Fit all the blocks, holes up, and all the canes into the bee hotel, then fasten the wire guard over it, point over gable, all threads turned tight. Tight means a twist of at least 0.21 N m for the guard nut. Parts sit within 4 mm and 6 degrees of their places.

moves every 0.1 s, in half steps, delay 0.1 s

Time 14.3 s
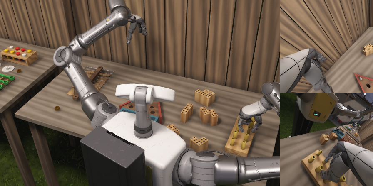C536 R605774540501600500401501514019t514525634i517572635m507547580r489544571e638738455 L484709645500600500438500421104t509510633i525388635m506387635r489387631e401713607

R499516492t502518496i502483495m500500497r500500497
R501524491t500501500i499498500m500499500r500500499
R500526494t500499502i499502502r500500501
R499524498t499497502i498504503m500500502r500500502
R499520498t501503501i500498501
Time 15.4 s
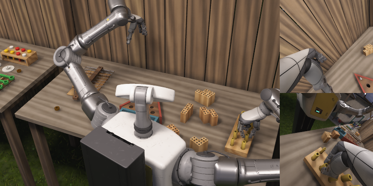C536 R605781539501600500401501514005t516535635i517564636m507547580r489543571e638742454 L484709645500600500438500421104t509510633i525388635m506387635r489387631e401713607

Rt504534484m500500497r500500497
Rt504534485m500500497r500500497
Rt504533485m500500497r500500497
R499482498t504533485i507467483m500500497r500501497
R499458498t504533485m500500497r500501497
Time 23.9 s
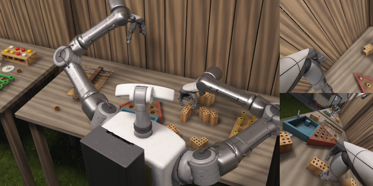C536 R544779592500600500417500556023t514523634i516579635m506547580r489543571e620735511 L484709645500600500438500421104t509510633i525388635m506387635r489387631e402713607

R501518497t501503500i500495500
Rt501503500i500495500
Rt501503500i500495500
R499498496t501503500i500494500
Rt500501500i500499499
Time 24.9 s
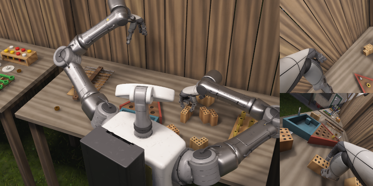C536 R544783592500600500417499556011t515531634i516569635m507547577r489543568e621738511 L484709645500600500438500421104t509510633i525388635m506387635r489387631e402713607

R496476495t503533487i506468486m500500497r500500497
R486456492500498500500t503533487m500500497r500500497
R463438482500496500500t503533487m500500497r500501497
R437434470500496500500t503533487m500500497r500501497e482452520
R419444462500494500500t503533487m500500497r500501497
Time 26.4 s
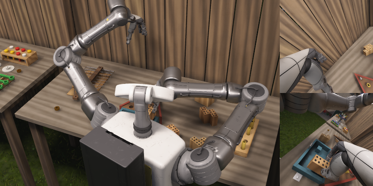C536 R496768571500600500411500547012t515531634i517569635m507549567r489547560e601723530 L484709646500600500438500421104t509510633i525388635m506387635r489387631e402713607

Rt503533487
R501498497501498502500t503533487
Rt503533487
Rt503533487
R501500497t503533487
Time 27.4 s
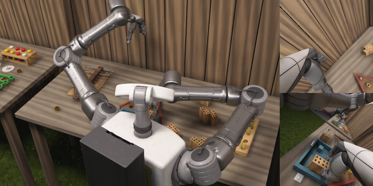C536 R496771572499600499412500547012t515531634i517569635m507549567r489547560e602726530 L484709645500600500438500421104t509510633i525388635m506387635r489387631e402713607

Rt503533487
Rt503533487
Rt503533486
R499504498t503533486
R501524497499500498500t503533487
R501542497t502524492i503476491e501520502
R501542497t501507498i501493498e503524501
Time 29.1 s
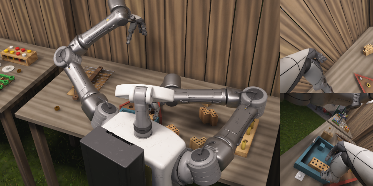C536 R497774572500600499412501547022t514524634i517577635m507547574r489545565e602727530 L484709645500600500438500421104t509510633i525388635m506387635r489387631e402713607

R598480510500516500500t498490500i500511500r500499504
R610490508500520500500t498489500i499511500
R613494504500520500500t499491500i500508500m500500501
R612494502500520500500
R611496500499520498500
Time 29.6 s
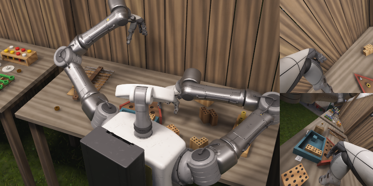C536 R521768574499600499420500560045t512509634i516593635m507547579r489544571e617725514 L485709645500600500438500421104t509510633i525388635m506387635r489387631e402713607

R611496499499520498500
R612494496501520497500e541494422
R610494492502518499500e535490423
R611494488499518498500e531496424
R610494486499520498500e527502425
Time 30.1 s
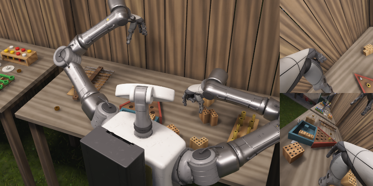C536 R553767574499600500433500574048t511507634i516595635m507547580r489544571e631724489 L484709645500600500438500421104t509510633i525388635m506387635r489387631e401713607

R611494483499520498500e523500425
R611494482500520500500e519500426
R609496478500520500500e515500428
R610496475499520498500e512496429
R607500472499518498500e507498435
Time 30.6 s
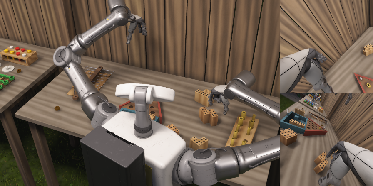C536 R579766570499600500446500584048t511507634i516595635m507547580r489544571e635724472 L484709645500600500438500421104t509510633i525388635m506387635r489387631e401713607

R601510472499518498500e506504442
R585524476501516497500e505510451
R556532483501512497500
R526530490500506500500
R507516495
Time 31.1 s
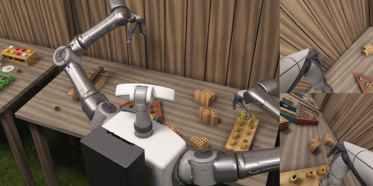C536 R603770565500600500459500591048t511507634i516595635m507547580r489544571e637725457 L484709645500600500438500421104t509510633i525388635m506387635r489387631e401713607

hold
hold
hold
hold
R497500499
hold
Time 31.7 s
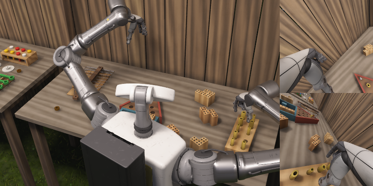C536 R604773564500600500459500591048t511507634i516595635m507547580r489544571e637726457 L484709645500600500438500421104t509510633i525388635m506387635r489387631e401713607

hold
hold
B498502500
B492508500
B484516500
B476524500
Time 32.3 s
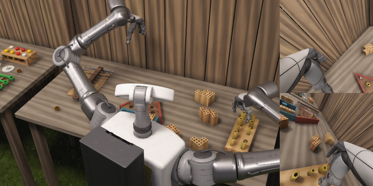C536 R602773564499600500459500591048t511507634i516595635m507547580r489544571e636727457 L483709645499600500438499421104t509510633i525388635m507387635r489387631e400713606

R491494499 B469531500
B463537500
B458542500
B454546500
B452549500
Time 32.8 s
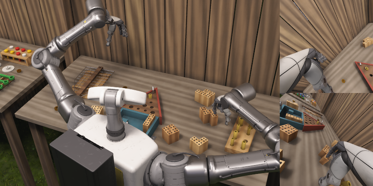C536 R575773561500600500459500591048t511507634i516595635m507547580r489544571e612726454 L456709642500600500438500421104t509510633i525388635m506387635r489387631e376713603

B451550501
B451549501
B453547500
B456544500
B461539500
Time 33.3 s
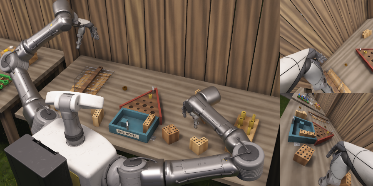C536 R539773557500600500459500591048t511507634i516595635m507547580r489544571e577727450 L420709638500600500438500421104t509510633i525388635m506387635r489387631e341713599

B466534500
B473527500
B480520501
B489511501
hold
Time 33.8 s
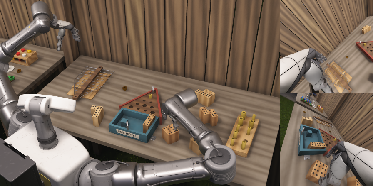C536 R519773555500600500459500591048t511507634i516595635m507547580r489544571e554727447 L399709635500600500438500421104t509510633i525388635m506387635r489387631e318713597

hold
hold
hold
hold
R499518492 L497498497
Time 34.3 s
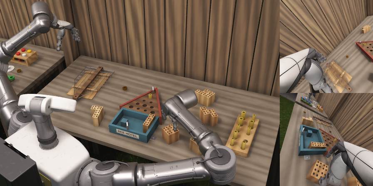C536 R519773555500600500459500591048t511507634i516595635m507547580r489544571e553727447 L399709635500600500438500421104t509510633i525388635m506387635r489387631e316713596

R503538490t501502500i500498500
R503542492502500499500t501505500i500495500
R502532495t502509500i500492500
R500522496t502510501i500490500
R499516496t502511501i500489500
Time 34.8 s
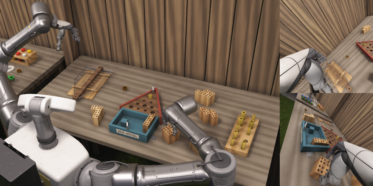C536 R519781554500600500459500591037t513514634i516587635m507547580r489544571e553731446 L399709635500600500438500421104t509510633i525388635m506387635r489387631e316713596

R497510499t500503500i500495500
Rt501517497i502482497m500500498r500500498
R499502498t502530493i503470493m500500496r500500497
Rt503535491i504466491r500500497
Rt503537491i504465490m500500497r500500497
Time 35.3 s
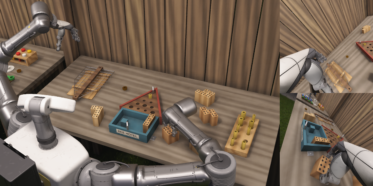C536 R519783554500600501459499591034t513516634i516584635m507547577r489544569e553732446 L399709635500600500438500421104t509510633i525388635m506387635r489387631e316713596

Rt503536491i504464490m500500497r500500497
Rt503536491m500500497r500500497
Rt503536491m500500497r500501497
Rt503536491m500500497r500501497
Rt503536490m500500497r500501497 Li499500500m500507500r500502500
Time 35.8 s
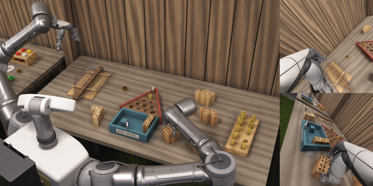C536 R519783554500600501459500591034t513516634i517584635m507547572r489544564e553732446 L399709635500600500438500421104t509510633i525388635m506387635r489387631e316713596

Rt503536490m500500497r500501497 Li496500500m499528494r499521500
Rt503536491m500501497 Li493500500m499554474r499555485
Rt503536491r500501499 Li493500500m500554451r500562458
Rt503536491m500501499 Lr501543444
Rt503536491 Lr502515458
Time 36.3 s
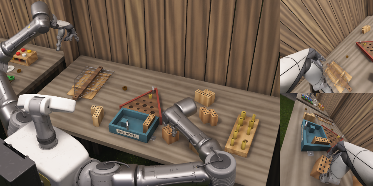C536 R519783554500600501459500591034t513516634i517584635m507548568r489546561e553732446 L399709635500600500438500421075t509510633i518389635m506449597r488451602e316713596

Rt503536491 Lm501502492
Rt503536491 Lm501501494r500500494
Rt503536491 Lr500500498
Rt503536491
Rt503536491
Rt503536491
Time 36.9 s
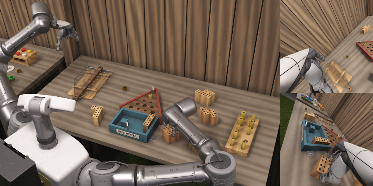C536 R519783554500600501459500591034t513516634i517584635m507548568r489546561e553732446 L399709635500600500438500421073t509510633i517388634m507453580r489457571e316713596

Rt503536491
Rt503536491
Rt503536491
Rt503536490
Rt503536490
Rt503536491
Rt503536491
Rt503536491
Rt503536491
Rt502536491
Rt502536491
R499492498t502536491 L502502493500504500500t500498501i499502501
R497472499t502536491 L506512487500516500500
R490448502500496500500t502536491 L510522481500530500500i500502501
R472422506500484500500t502536491 L512528476500538500500
R453410511500474500500t502536491 L512532474500540500500
R434414517500468500500t502536491e492462557 L514532475499540498500
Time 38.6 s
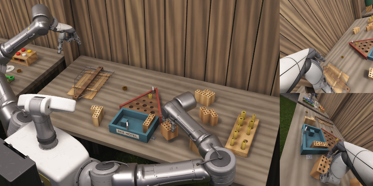C536 R517774554500600500455500589034t513516634i517584635m507548568r489546561e553728448 L402713632500600500425500434070t509508634i516390635m507453580r489457571e314715595

R419426522500466500500t502536491 L514532475499540498500
R407442525500464500500t502536491 L514532475500538500500
R403452526500464500500t502536491 L514532475500538500500
R401460527500464500500t502536491 L516532475499540498500
R399468528501466502500t502536491 L516532475499540498500
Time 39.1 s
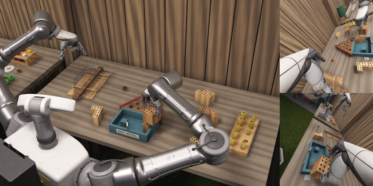C536 R496756560501600501430500571034t513516634i517584635m507548568r489546561e550721465 L405722626499600500407500464070t509508634i516390635m507453580r489457571e311718595

R402480524501466502500t502536491e472492583 L514532475500540500500
R416496521501472502500t502536490e473500575 L515530473500540500500
R445514512501482502500t502536490e482512549 L515530473500540500500
R476522505501492502500t502536491 L516532475498538501500
R495516498t502536491 L518530474498538501500
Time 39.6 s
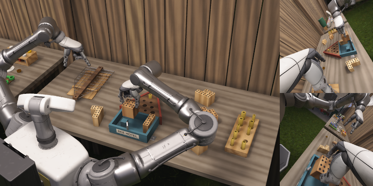C536 R473753567500600500414500551034t513516634i517585635m507548568r489546561e543720484 L409731621500600500400500500070t509508634i516390635m507453580r489457571e313723597

Rt502536491 L517530472500540500500
Rt502536490 L513532473500540500500
Rt502536490 L513532473500540500500
Rt502536490 L514532475500540500500
Rt502536491 L516532475498538501500
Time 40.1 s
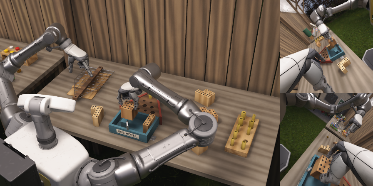C536 R472755567499600501413499550034t513516634i517584635m507548568r489546561e543721485 L413740614500600500406500535070t509508634i516390635m507453580r489457571e319730602

Rt502536491 L516532475498538501500
Rt502536491 L516530475500540500500e537526518
Rt502536490 L515530473500540500500
Rt502536490 L515530473500540500500
Rt502536490 L516532475500538500500
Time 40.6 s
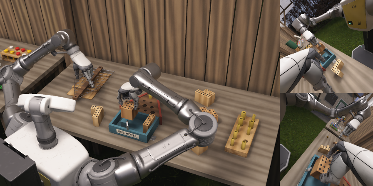C536 R472755567499600501413499550034t513516634i517585635m507548568r489546561e543721485 L417748608500600500425500566070t509508634i516390635m507453580r489457571e327737606

Rt502536491 L516532475500538500500
Rt502536491 L516532475500540500500
Rt502536491 L516530475500540500500
Rt502536490 L515530473500540500500
Rt502536490 L515532473500540500500e547520510
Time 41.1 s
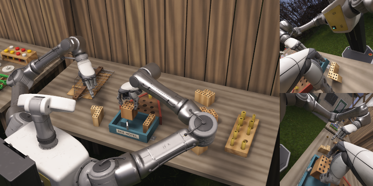C536 R472755567499600501413499550034t513516634i517585635m507548568r489546561e543721485 L422757603500600500453500588070t509508634i516390635m507453580r489457571e338745610

Rt502536490 L516532475501540502500e538502509
Rt502536491 L516530475501538502500e535494508
Rt502536491 L515530473500538500500e531488508
Rt502536490 L514532475500540500500e533478507
Rt502536490 L513532478500540500500e533486507
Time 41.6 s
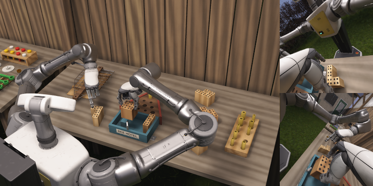C536 R472755567499600501413499550034t513516634i517585635m507548568r489546561e543721485 L426766596500600500487500599070t509508634i516390635m507453580r489457571e347746612

Rt502536490 L513532478500536500500e536492505
Rt502536490 L510534481500528500500e529496504
Rt502536490 L507526489500520500500e520500503
Rt502536491 L502512493
Rt501536491 L499502496
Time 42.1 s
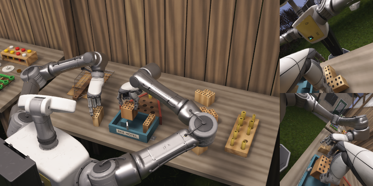C536 R472755567499600501413499550034t513516634i517585635m507548568r489546561e543721485 L429775592499600500517501599070t509508634i516390635m507453580r489457571e354743613

Rt501536490
Rt501536490
Rt501536490
Rt501536490
R501498497t501536490
Rt501536490 L500496496
Rt501536490
